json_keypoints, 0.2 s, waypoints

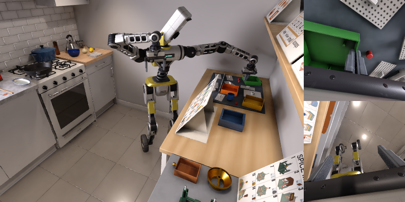R 364 -174 1185, 0 0 -100, 0 -100 0, 110. L 196 755 928, -19 8 -98, -41 -91 0, 2. Base. Camera 1437 -474 1632, -82 21 -53, 25 97 0
{"right": {"points": [364.1, -173.9, 1304.7, 364.2, -108.7, 1184.8, 364.3, -238.7, 1184.7]}, "left": {"points": [218.8, 744.8, 1045.5, 191.9, 744.6, 928.0, 201.1, 765.0, 928.0]}, "base": [0.0, 0.0, 0.000]}

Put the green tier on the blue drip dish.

{"left": {"points": [224.1, 740.5, 1060.5, 197.7, 740.9, 943.0, 205.6, 759.2, 943.0]}, "base": [0.0, 0.1, 0.000]}
